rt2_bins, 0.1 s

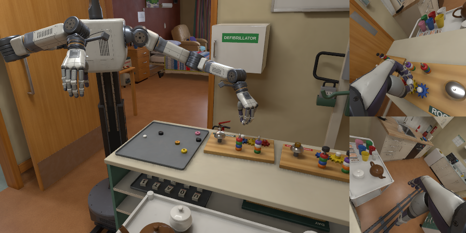R 624 21 388, 0 0 -100, 100 0 0, 96, tips 15 -12 123, 21 106 124, 4 106 125, -13 107 122, -28 104 102. L 460 700 142, 0 -1 -100, -95 -30 0, 13, tips 15 -32 124, 24 -59 126, 7 -60 125, -10 -43 56, -22 -42 51. Base. Camera 1531 250 640, -92 10 -39, 11 99 -2

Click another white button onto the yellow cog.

0 128 128 128 128 128 128 0 128 128 128 128 128 128 128 128 128 128 128 128 128 128 128 130 138 123 129 128 139 255 128 128 128 128 128 128 128 128 128 128 128 128 128 128 128 128 128 128
